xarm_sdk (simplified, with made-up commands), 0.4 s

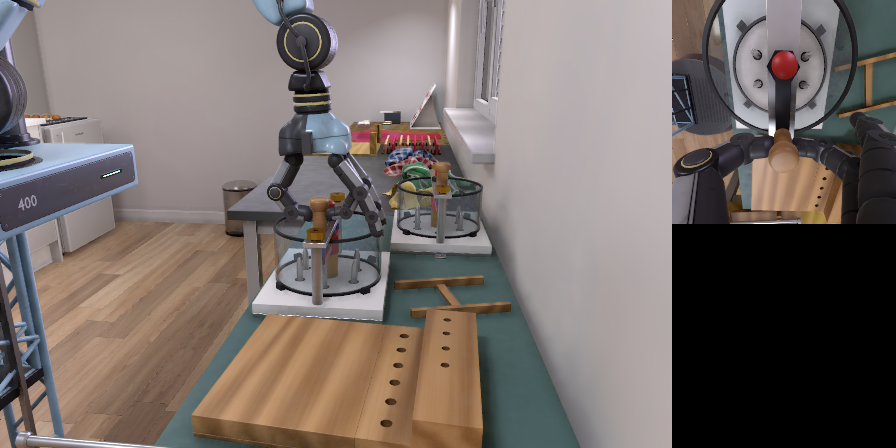R 553 130 158, 5 0 -100, 100 2 5, 17, tips 0 -22 154, 30 95 177, 0 18 156, -30 95 176. Camera 731 -689 406, -18 94 -29, 98 18 -1
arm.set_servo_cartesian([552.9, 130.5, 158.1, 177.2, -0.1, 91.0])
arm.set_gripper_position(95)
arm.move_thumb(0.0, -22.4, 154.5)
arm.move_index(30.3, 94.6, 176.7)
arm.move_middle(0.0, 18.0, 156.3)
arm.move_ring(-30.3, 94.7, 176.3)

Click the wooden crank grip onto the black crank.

arm.set_servo_cartesian([553.1, 131.5, 155.6, 177.4, 0.0, 91.3])
arm.move_thumb(0.0, -23.4, 154.7)
arm.move_index(30.3, 94.5, 176.8)
arm.move_middle(0.0, 17.5, 157.6)
arm.move_ring(-30.3, 95.7, 176.3)
